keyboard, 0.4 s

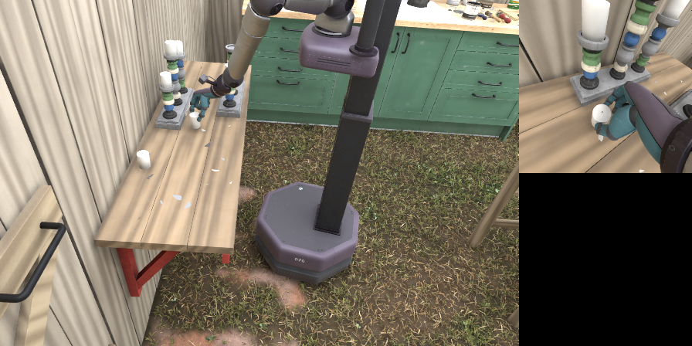R -205 766 1257, -31 91 -25, -62 0 78, 22, tips 15 20 125, 15 70 125, 6 43 73, -10 40 64, -21 39 58. Base. Camera 1625, 4 64 77, 100 -6 0

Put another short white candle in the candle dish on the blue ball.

> a4 r65 w53 e1 x16 thumb 0 2 -1 index -1 -2 -1 middle 0 0 -2 ring 0 0 -3 little 0 0 -1
